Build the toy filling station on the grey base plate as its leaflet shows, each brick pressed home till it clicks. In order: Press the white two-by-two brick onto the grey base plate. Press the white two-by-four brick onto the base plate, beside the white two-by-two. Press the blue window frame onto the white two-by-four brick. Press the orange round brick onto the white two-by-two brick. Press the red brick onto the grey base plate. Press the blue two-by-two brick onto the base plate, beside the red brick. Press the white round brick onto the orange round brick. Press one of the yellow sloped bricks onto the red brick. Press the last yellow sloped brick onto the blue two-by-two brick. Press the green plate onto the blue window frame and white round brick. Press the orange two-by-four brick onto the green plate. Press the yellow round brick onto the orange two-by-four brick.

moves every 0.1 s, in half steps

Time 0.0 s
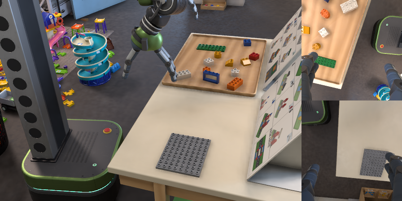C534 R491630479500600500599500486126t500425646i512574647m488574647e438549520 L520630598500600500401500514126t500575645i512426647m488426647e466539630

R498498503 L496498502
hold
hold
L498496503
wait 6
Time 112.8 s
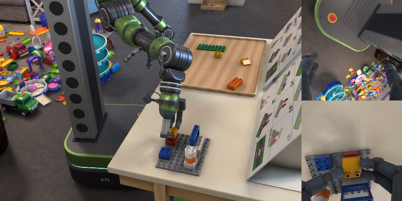C534 R505670458502600505534495594026t500479628i512521631m488521630e464606544 L468730689449586497420452463126t500575645i512426647m488426647e462618695

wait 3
R498498503
hold
hold
R500502503498498503500
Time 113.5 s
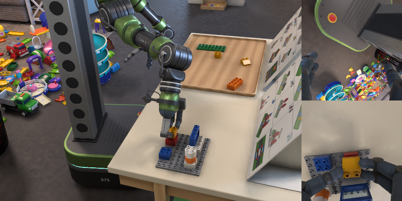C534 R505670458502600505534495594026t500478629i512521630m488521630e464606545 L468730689449586497420452463126t500575645i512426647m488426647e462618695

R501508506495496504500
R501508506495496504500
R499506504
hold
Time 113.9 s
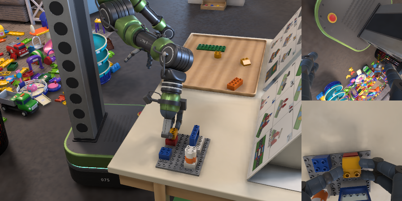C534 R505671459500600503532497595026t500478629i512521630m488521630e464606546 L468730689449586497420452463126t500575645i512426647m488426647e462618695

hold
hold
R499500502
R500502500
R500504500
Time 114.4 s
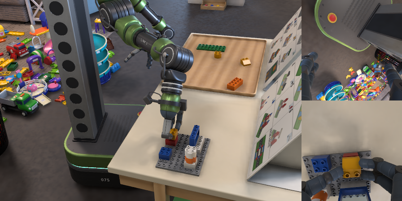C534 R505672458500600503532497595026t500478629i512521630m488521630e464606546 L468730689450586497420452463126t500575645i512426647m488426647e462618695

R499506502
R498512503
R498518506t500512495
R497524508
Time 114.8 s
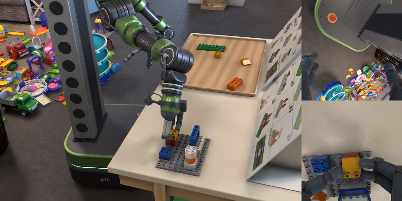C534 R506673458500600502532498595026t500478629i512520630m488521630e464606545 L468730690450586497420452464126t500575645i512426647m488426647e462618695

R497528508
hold
R495520506502500501500
R496512505t500514493i500490497m500491497
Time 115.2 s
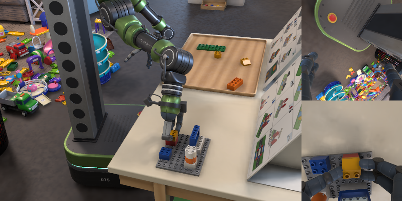C534 R506673458500600502532498595026t500478629i512521629m488520629e464606545 L468730690450586497420452464126t500575645i512426647m488426647e463618695

R498504503
R498500503
R498500503
hold
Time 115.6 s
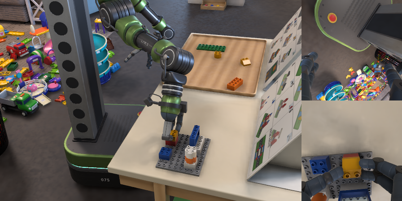C534 R506673458500600503532498595026t500478628i512521630m488521630e464606545 L468730689449586497420452463126t500575645i512426647m488426647e463618695

hold
R498498503t500510495i500492497m500492497
Rt500503498i500497499m500497499
Rt500499500i500501500m500501500
R498492503t500498500i500502500m500502500
R499474504t500497500i500504500m500503500
R503456507500504500500t500496500i500505500m500504500
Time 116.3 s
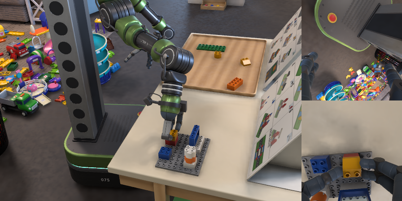C534 R505672459500600503532497595030t500476629i512523630m488523630e464606546 L468730689449586497420452463126t500575645i512426647m488426647e462618695

R514452522500520500500t500494500i500506500m500506500
R528462543500540500500
R543474566500562500500t500497501
R555482577498576499500i500502501
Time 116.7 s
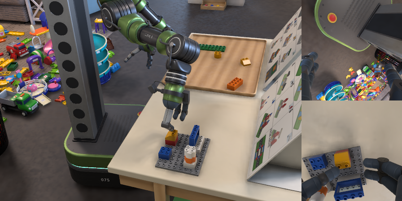C534 R509666464501600503549497587041t500470629i512528630m488529630e466606547 L468730689450586497420452463126t500575645i512426647m488426647e462618695

R574484571491586486500
R589482562480588473500
R589480565477590461500
R582480574480588453500
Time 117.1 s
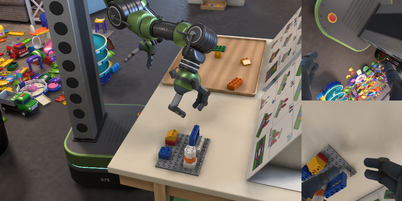C534 R523663475512599492584494554043t500470630i512529631m488529630e471606551 L468730689449586497420452463126t500575645i512426647m488426647e462618695

R572484584489588450500
R565488591498586452500
R562490592507584453500
R561492593514582453500
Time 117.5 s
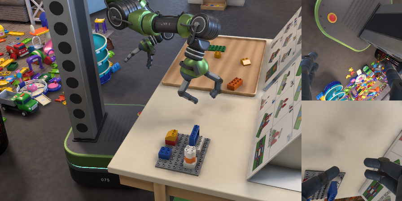C534 R535661489531592476595471509043t500470630i512529631m488529630e469610559 L468730689449586497420452464126t500575645i512426647m488426647e462618695

R562494595522580456500
R562494595527580460500
R562496595533578465500
R562500595540578469500
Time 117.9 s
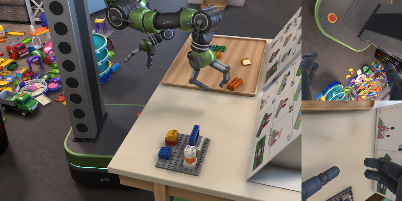C534 R546660504540587471580452463043t500470630i512529631m488529630e468611564 L468730689449586497420452464126t500575645i512426647m488426647e462618695

R564500593543578474500
R564502593547578480500
R566504593548580488500
R566508593549580494500
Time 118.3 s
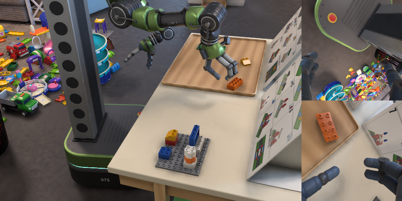C534 R557661520538589475548458423043t500470630i512529631m488529630e470611565 L468730689449586497420452464126t500575645i512426647m488426647e462618695

R565510594550582502500
R565512594550584506500
R561512596548586515500
R554516599544586524500
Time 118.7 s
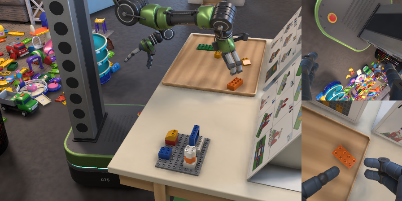C534 R567663535525596485506483402043t500470630i512529631m488529630e477608565 L468730689449586497420452464126t500575645i512426647m488426647e462618695

R538518604540588534500
R526518610533590536500
R527516609524590525500
R539512603515590513500
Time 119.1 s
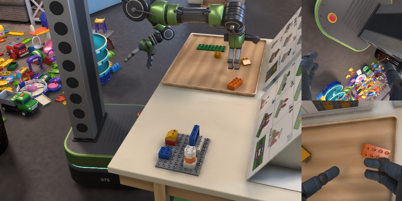C534 R573667553502600497458499409043t500470630i512529631m488529630e483606568 L468730689449586497420452464126t500575645i512426647m488426647e462618695

R551512596508590503500
R559510592503590500500
R560512591501588498500
R558512587500582497500
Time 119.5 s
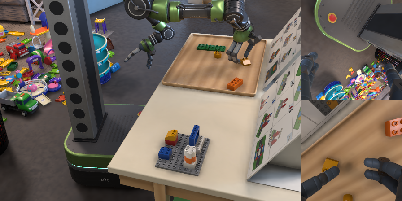C534 R582669568499600500419499441043t500470630i512529631m488529630e484607575 L468730690449586497420452464126t500575645i512426647m488426647e462618695

R547508571500568497500
R535506555501552496500
R519506531
R508508516501516498500
